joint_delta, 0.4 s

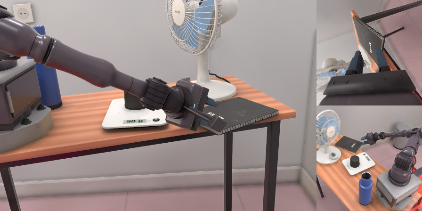R joints 63 91 59 85 1 20 -10, 520 -79 57, 62 61 -49, -35 -33 -87, 36. Camera 429 -762 330, -3 94 -34, 100 0 -7

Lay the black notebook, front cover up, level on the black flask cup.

R458646506221702809234514
